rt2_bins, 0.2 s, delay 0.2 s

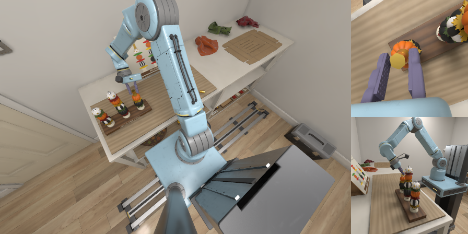R 474 101 192, -55 18 -81, 29 96 2, 27. Camera -8 148 702, 37 -27 -89, -58 -81 0

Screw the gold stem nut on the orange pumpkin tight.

0 124 127 128 131 107 201 160
